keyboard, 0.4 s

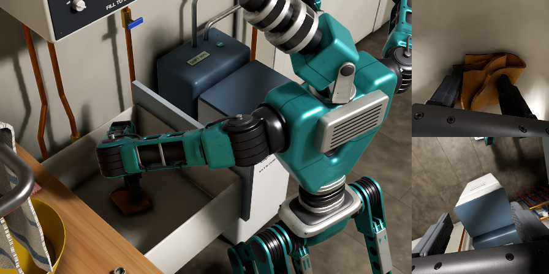R 263 1023 1413, 0 100 0, -84 0 -54, 94. L -207 1385 1155, 8 98 -20, 36 -22 -91, 59. Camera 2041, 0 71 71, 100 0 0

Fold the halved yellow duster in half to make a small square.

L> a1 w5 k1 q2 l1 x5
